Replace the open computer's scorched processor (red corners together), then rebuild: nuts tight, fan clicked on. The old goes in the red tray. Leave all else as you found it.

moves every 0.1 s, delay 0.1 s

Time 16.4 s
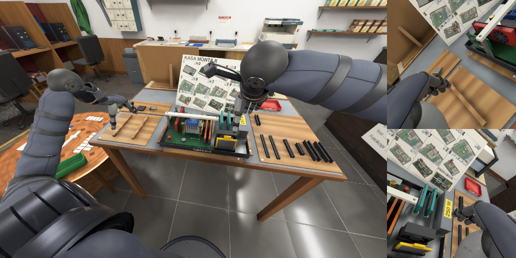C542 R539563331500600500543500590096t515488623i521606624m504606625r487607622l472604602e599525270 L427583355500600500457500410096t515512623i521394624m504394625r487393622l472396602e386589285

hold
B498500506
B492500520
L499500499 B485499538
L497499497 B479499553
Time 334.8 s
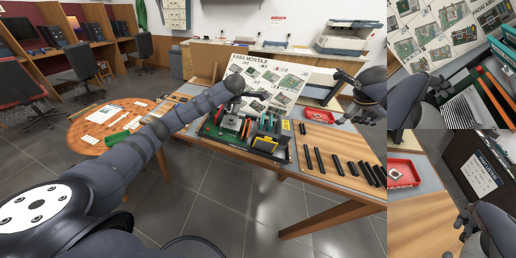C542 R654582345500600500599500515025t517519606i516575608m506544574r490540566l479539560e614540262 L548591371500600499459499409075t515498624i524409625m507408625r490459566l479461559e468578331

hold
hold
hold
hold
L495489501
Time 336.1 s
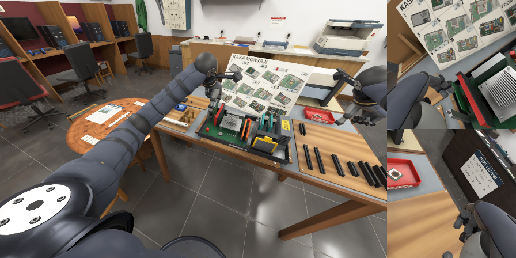C542 R654582345499600500599500515025t517519606i516575608m506544574r490540566l479539560e614540262 L522578377500600500459500409075t515498624i524409625m507408625r490460566l479461559e448575333

L452512510
L457521509500501500500
L463527508
L475528505
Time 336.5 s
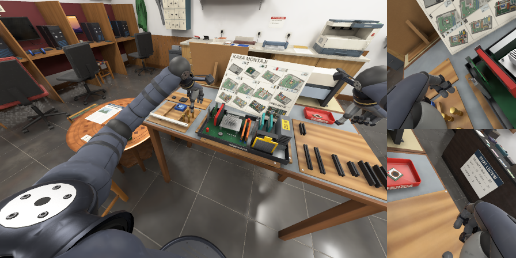C542 R654582345500600500599500515025t517519606i516575608m506544574r490540566l479539560e614540262 L502583381500600500458500409075t515498624i524409625m507408625r490460566l479461559e430578329

L488525502
L496515501
hold
hold
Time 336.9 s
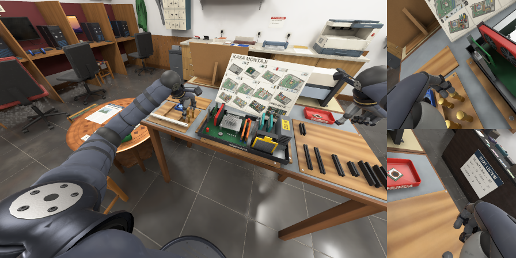C542 R654582345500600500599500515025t517519606i516575608m506544574r490540566l479539560e614540262 L495593382500600499458500409075t515498624i524409625m507408625r490460566l479461559e423583324

hold
Li499499500m500501500
Lt500503500i497495500m499513497
Lt500508500i495490500m498535482
Lt500512499i493488498m499542463
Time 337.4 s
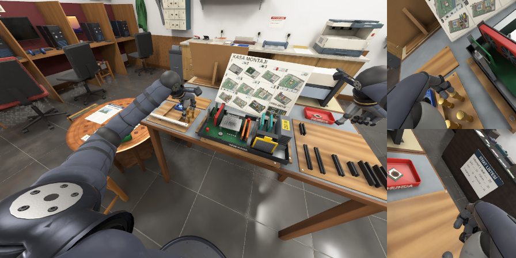C542 R654582345500600500599500515025t517519606i516575608m506544574r490540566l479539560e614540262 L494593382500600499458500409074t515500624i522406626m506416624r490460566l479461559e423582324

Lt500511499i494491498m501533454
hold
hold
Lm500501496
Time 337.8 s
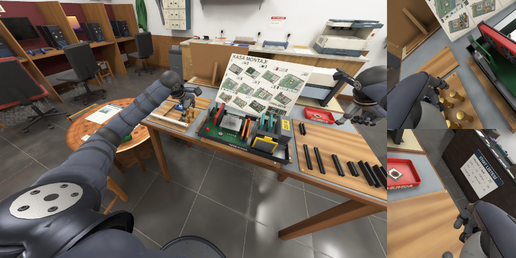C542 R654582345500600500599500515025t517519606i516575608m506544574r490540566l479539560e614540262 L494593382500600499458500409072t515512623i515394624m506456577r490460566l479461559e423583324

hold
Lt501487502i500508502m500500499
L500501500501500500500t501483502i500512502
Lt500485501i500513501
L500501499t500490500i500512500
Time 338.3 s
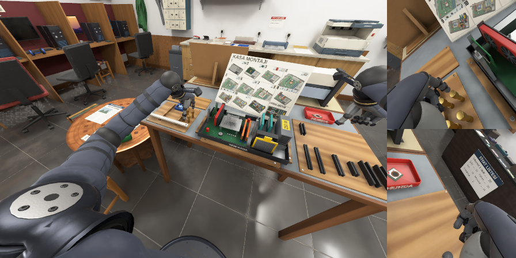C542 R654582345500600500599500515025t517519606i516575608m506544574r490540566l479539560e614540262 L495594383500600500458500409054t516499625i515404626m506457574r490460566l479461559e423583324

Lt500490500i500511500
L500501500t500487500i500512500
L500501500t500489500i500512500
Lt500491500i500512500
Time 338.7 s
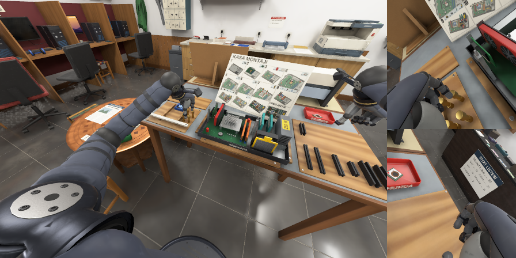C542 R654582345500600500599500515025t517519606i516575608m506544574r490540566l479539560e614540262 L495594383500600500458500409033t515486625i515418626m506457574r490460566l479461559e422583324

L500501500t500491500i500512500
Lt500492500i500505500
L500501499500499501500t500497500i500505500
Li500502500
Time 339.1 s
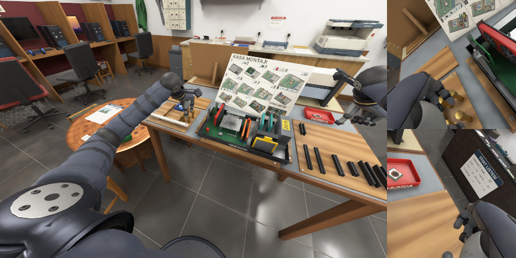C542 R654582345500600500599500515025t517519606i516575608m506544574r490540566l479539560e614540262 L495594383500600500458500409018t515476625i515430626m506457574r490460566l479461559e422583324

L500501500t500493498i500509498m500500499r500500499
Lt500498500i500501500m500499500r501500500
L500503500t500492498i500507498m500500499r500500499l500500499
L500507500t500501501i500497501m500500501r500500501l501500500
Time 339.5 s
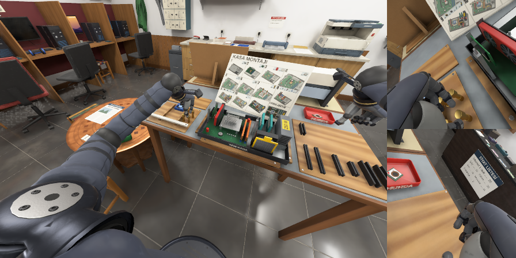C542 R654582345500600500599500515025t517519606i516575608m506544574r490540566l479539560e614540262 L495595382499600500459500409012t515473624i515435625m506456574r490460566l479461559e423583324

L500510499
L499510499l500500501
L500507500t500502500
L500503500
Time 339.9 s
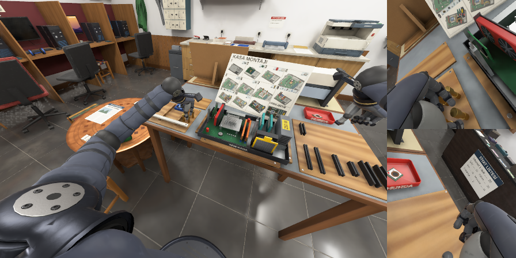C542 R654582345500600500599500515025t517519606i516575608m506544574r490540566l479539560e614540262 L494599382499600500459500409013t515473625i516433626m506457574r490460566l479461559e422585323

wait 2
L500500500
Lt500494500i500505500
hold
Li500506500
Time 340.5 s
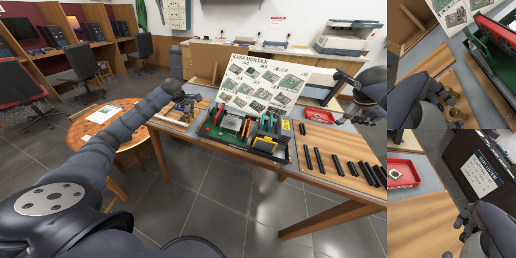C542 R654582345500600500599500515025t517519606i516575608m506544574r490540566l479539560e614540262 L494599382499600500459500409013t515473624i516433626m506457574r490460567l478461560e422585323

Lt500495500i500506500
Lt500496500i500506500
Lt500498500
Lt500496498i501505498m500500499r500500499
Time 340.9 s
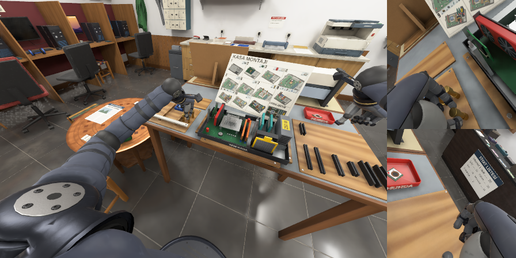C542 R654582345500600500599500515025t517519606i516575608m506544574r490540566l479539560e614540262 L495599382499600500459500409004t515468625i515440626m506457574r490460567l478461560e422585323

Lt501491497i502509496m500500497r500500497l501500498
Lt501487496i502511496
Lt501488496m500500497r500500497l501500497
L500498500m500500497r500500497
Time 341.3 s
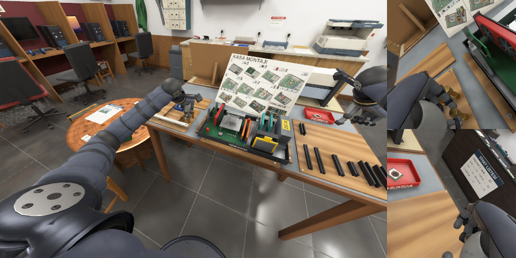C542 R654582345500600500599500515025t517519606i516575608m506544574r490540566l479539560e614540262 L495599382499600500459500409003t515467624i516441625m507457572r490460564l479461558e422585323

L500494500i502511496m500500497r500500497l501500497
L500491500t501490497i502512496m500500497r500500497
L500490500
L500492500m500500497r500500497l500500498
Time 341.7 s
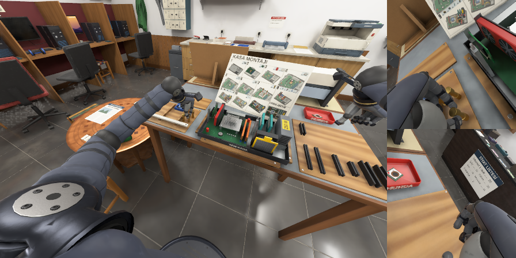C542 R654582345500600500599500515025t517519606i516575608m506544574r490540566l479539560e614540262 L494597382499600500459500409003t515466624i516441625m507456569r490460561l479461555e422584323

L500496500
hold
Li501511496m500500497r500499498l500499498
hold
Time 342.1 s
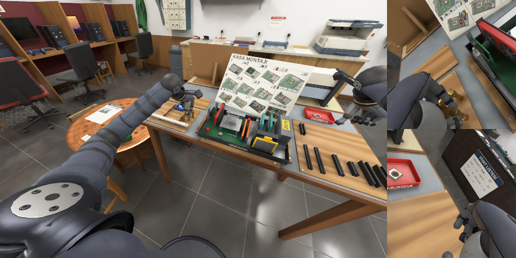C542 R654582345500600500599500515025t517519606i516575608m506544574r490540566l479539560e614540262 L495595382499600500459500409003t515467624i516441625m507456566r490460558l479460553e422583324

L503494498
L509485495501498500500m500499499r499499499l500499499
L519477492501496500500
L529472488500495500500
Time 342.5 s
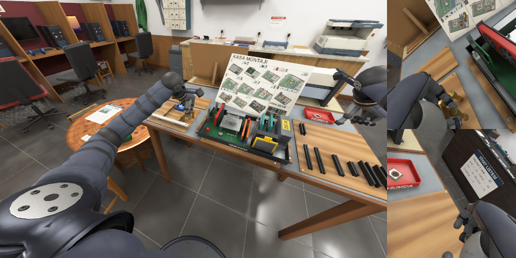C542 R654582345500600500599500515025t517519606i516575608m506544574r490540566l479539560e614540262 L496593382499600501460501408003t515467624i516441625m507456564r490459557l479459552e424583325

L535470486500494500500t502489497r500498499
L538471485501494500500
L540474484501493500500
L541478482501492500500
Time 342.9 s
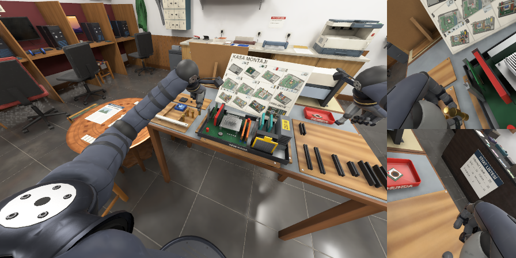C542 R654582345500600500599500515025t517519606i516575608m506544574r490540566l479539560e614540262 L510581376500600501467501405003t516467624i516441625m507455563r490458556l478459551e439578331

L542486482501492501500
L543497482501492501500e541490502
L536511485501494500500
L523525491501496500500
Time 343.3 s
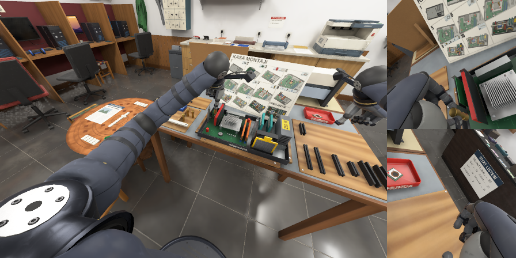C542 R654582345500600500599500515025t517519606i516575608m506544574r490540566l479539560e614540262 L528575369499600503479502402003t516467624i516441625m507455563r490457556l478459551e458573334

L511530496500498500500
L504525498
L501515499
hold
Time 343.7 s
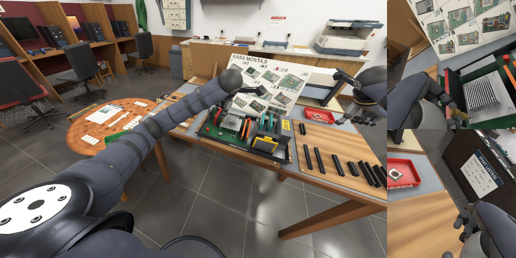C542 R654582345500600500599500515025t517519606i516575608m506544574r490540566l479539560e614540262 L535585366498600503483503402003t516467624i516441625m507455563r490457556l478459551e462578332

hold
hold
hold
L497500503494500496500
L495500506490499493500
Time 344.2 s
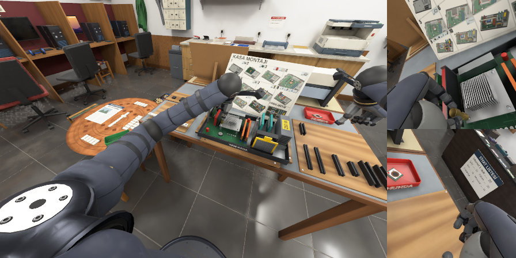C542 R654582345500600500599500515025t517519606i516575608m506544574r490540566l479539560e614540262 L535587366498600503483503402003t516467624i516441625m507455563r490457556l478459551e462579331

L496500505492499494500
hold
hold
hold
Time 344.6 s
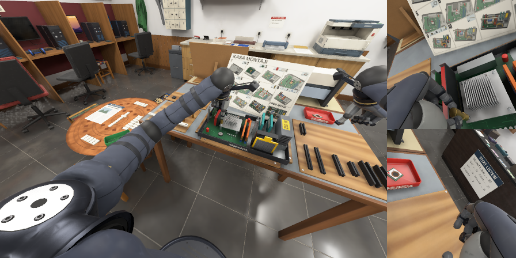C542 R654582345500600500599500515025t517519606i516575608m506544574r490540566l479539560e614540262 L534587367506600493483494402003t516467624i516441625m507455563r490457556l478459551e460580331

L502500497505501504500
L504501495508501507500
L504502495507500506500
L502504497505500504500
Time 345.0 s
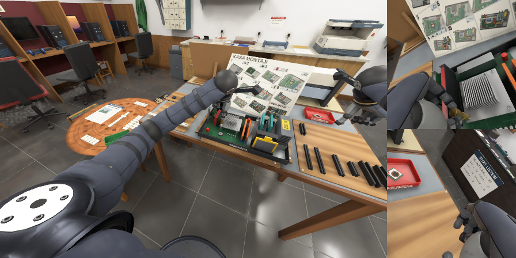C542 R654582345500600500599500515025t517519606i516575608m506544574r490540566l479539560e614540262 L535587367501600499483499402003t516467624i516441625m507455563r490457556l478459551e461579331

L501505499
L500506500
hold
hold
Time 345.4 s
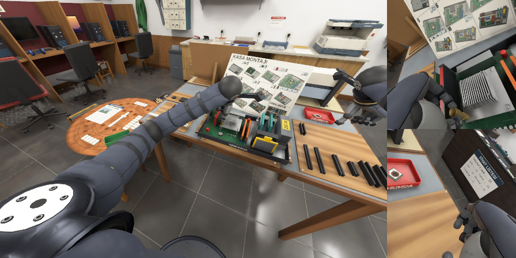C542 R654582345500600500599500515025t517519606i516575608m506544574r490540566l479539560e614540262 L535589366497600503483503402003t516467624i516441625m507455563r490457556l478459551e462580331

hold
Lt501494498i501506498m500500501r500500501l500500501
Lt500504500i500496500m500500502r500501502l500501502
Lt500505500i500495500m500500503
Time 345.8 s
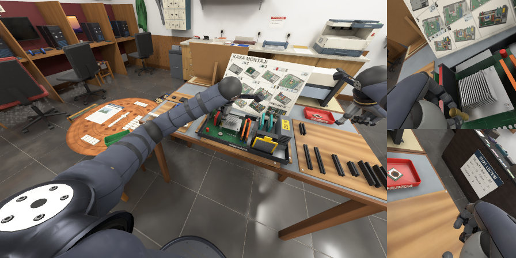C542 R654582345500600500599500515025t517519606i516575608m506544574r490540566l479539560e614540262 L535590366497600503483503402004t516467624i516441625m507455563r490457556l478459551e462580331

Lm500500503r500501502l501501502
Lt501502500i499498500r500500502l501500502
Lm500500502r500500502
Lt502499500i500501500
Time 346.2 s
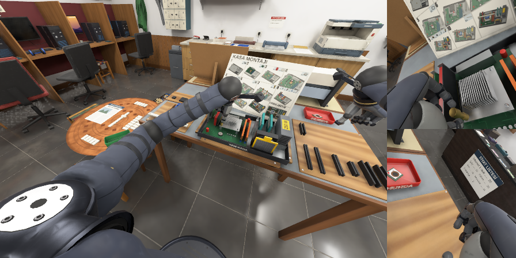C542 R654582345500600500599500515025t517519606i516575608m506544574r490540566l479539560e614540262 L535589366497600503483503402010t516471624i515436625m507455567r490458559l479460554e462580331

Lt501494499i501506499m500500502r500500501l500500501
Lt501488498i502513498r500500501
Lt500484496i502516496
Lt497487497i502515496
Lm500500501r500500501
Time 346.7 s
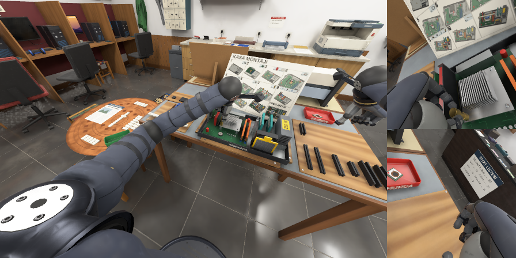C542 R654582345500600500599500515025t517519606i516575608m506544574r490540566l479539560e614540262 L535589366497600503483503402003t517466624i516441625m507455569r490458561l478460555e462580331

Lt496488496i503514495l501500501
Lt497487496i504515495
Lt497486496
Lt498485497i503515495
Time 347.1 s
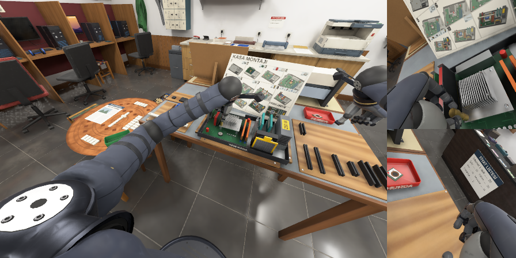C542 R654582345499600500599500515025t517519606i516575608m506544574r490540566l479539560e614540262 L535589366497600503483503402002t514466624i517441626m507455570r490458561l479460556e462580331

Li502515495
L499501500t501484497
hold
Lt496499500i502501500
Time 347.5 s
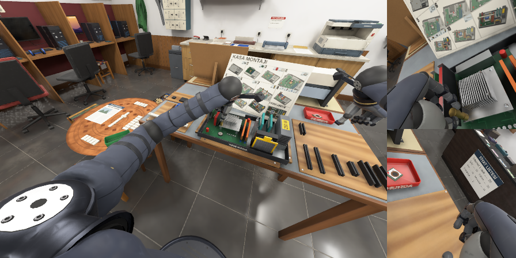C542 R654582345500600500599500515025t517519606i516575608m506544574r490540566l479539560e614540262 L535589366497600503483503402000t508464624i523444626m507455570r490458562l479460556e462580331

Lt495501500i505498500
Lt495502500
Lt500504499i501496499
Lt506506500i494494500
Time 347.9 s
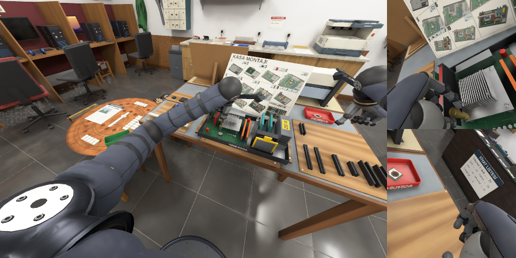C542 R654582345500600500599500515025t517519606i516575608m506544574r490540566l479539560e614540262 L535590366497600503483502402000t503464625i528444625m507455570r490458562l479460556e462580331

Lt512507499i489494500
Lt512505500i489496501
Lt508499499i493502499
Lt503491498i498509498
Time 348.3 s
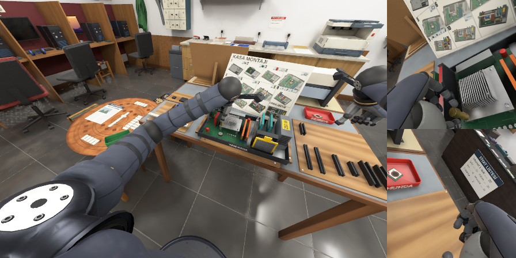C542 R654582345500600500599500515025t517519606i516575608m506544574r490540566l479539560e614540262 L535590366497600503483503402009t514471624i518437626m507455570r490458562l479460556e462580331

Lt501485497i502515496
Lt498486497i503515496
Lt497488497
Lt497488496
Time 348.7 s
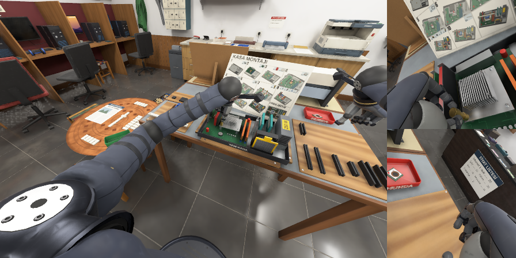C542 R654582345500600500599500515025t517519606i516575608m506544574r490540566l479539560e614540262 L535590366497600503483503402003t516466624i516441625m507455570r490458562l479460556e462580331

Lt498487496i503515495
hold
Lt499486497i503515495
Lt499485497i501515495
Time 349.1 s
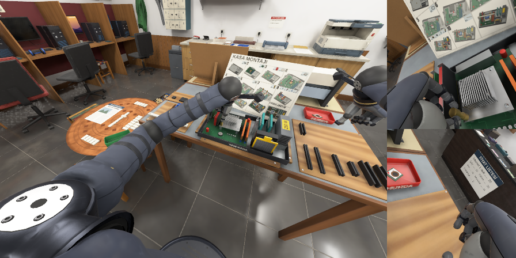C542 R654582345500600500599500515025t517519606i516575608m506544574r490540566l479539560e614540262 L535590366497600503483503402002t513466624i519441626m507455570r490458562l479460556e462580331

Lt500484497i501515495
hold
Lt497498500i503502500
Lt496501500i503499500
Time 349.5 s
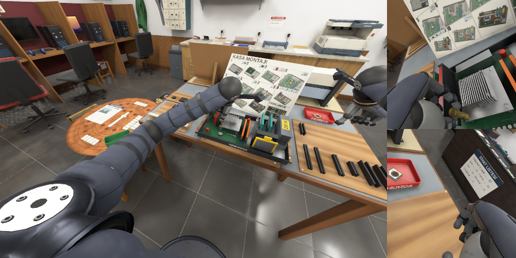C542 R654582345500600500599500515025t517519606i516575608m506544574r490540566l479539560e614540262 L535589366497600503483503402000t507463624i524445625m507455570r490458562l479460556e462580331

Lt495502500i504498500
Lt498503500i502497500
Lt504506500i497494500
Lt510507500i490494500
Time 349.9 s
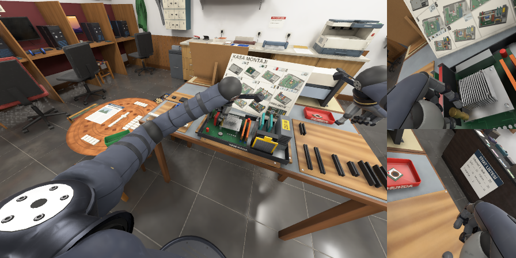C542 R654582345500600500599500515025t517519606i516575608m506544574r490540566l479539560e614540262 L535590366497600503483503402001t502465624i528443626m507455570r490458562l479460556e462580331

Lt513505500i488495500
Lt510501499i492499499
Lt505494498i497506498
Lt502487497i501513497
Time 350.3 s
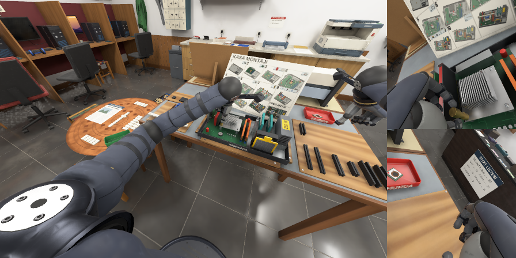C542 R654582345500600500599500515025t517519606i516575608m506544574r490540566l479539560e614540262 L535590366497600503483503402008t516470624i516438625m507455570r490458562l479460556e462580331

Lt501485497i502515497
Lt497488497i502514496
Lt497488497i502514496
Lt497487496i503514495
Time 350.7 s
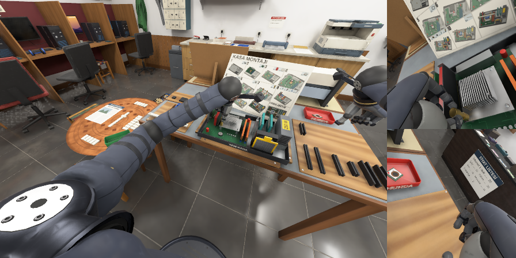C542 R654582345500600500599500515025t517519606i516575608m506544574r490540566l479539560e614540262 L535589366497600503483503402003t516466624i516441626m507455570r490458562l479460556e462580331

Li504515495
Lt498486496
Lt499485496i503515495
Lt500485497i501515495
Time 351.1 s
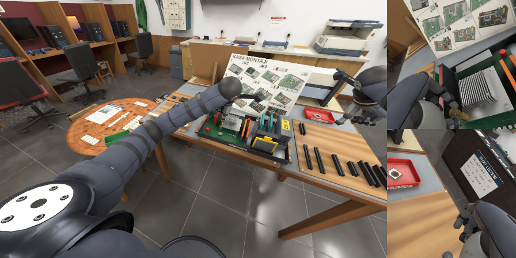C542 R654582345500600500599500515025t517519606i516575608m506544574r490540566l479539560e614540262 L535589366497600503483503402002t512466624i520442626m507455570r490458562l479460556e462580331

Lt501484497
Li499514495
Lt496499500i503501500
Lt494501500i505499500
